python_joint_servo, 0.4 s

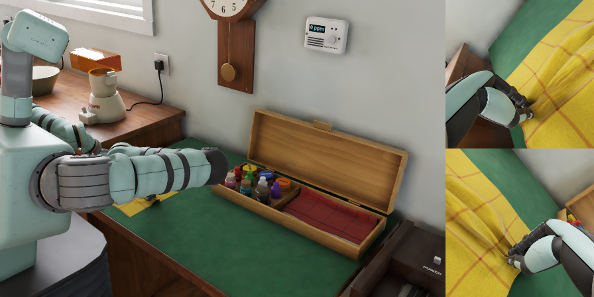R joints 89 31 -86 120 75 -115 148, 430 13 17, 0 0 -100, 100 2 0, 0, tips 13 32 103, 18 40 105, 4 31 101. L joints 54 74 -62 141 56 -95 116, 425 210 15, 0 0 -100, -100 -2 0, 0, tips 13 -28 104, 18 -39 105, 3 -38 105. Torso joints 155. Base. Camera -225 -896 733, 66 61 -45, 68 -73 0
right.servo_j([1.549, 0.541, -1.509, 2.098, 1.306, -1.999, 2.577])
right.gripper.move(0.000)
right.move_thumb(0.013, 0.032, 0.103)
right.move_index(0.018, 0.040, 0.105)
right.move_middle(0.004, 0.031, 0.101)
left.servo_j([0.941, 1.283, -1.084, 2.463, 0.974, -1.657, 2.022])
left.gripper.move(0.000)
left.move_thumb(0.013, -0.028, 0.104)
left.move_index(0.018, -0.039, 0.105)
left.move_middle(0.003, -0.038, 0.105)
torso.move(0.155)
base.move(0.000, 0.000, 0.000)

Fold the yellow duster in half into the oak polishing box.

right.servo_j([1.590, 0.559, -1.482, 2.125, 1.372, -2.024, 2.589])
right.move_thumb(0.017, 0.061, 0.088)
right.move_index(0.014, 0.018, 0.092)
right.move_middle(0.005, 0.028, 0.099)
left.servo_j([0.980, 1.314, -1.055, 2.495, 1.055, -1.683, 2.030])
left.move_thumb(0.017, -0.062, 0.087)
left.move_index(0.014, -0.017, 0.092)
left.move_middle(0.005, -0.026, 0.098)
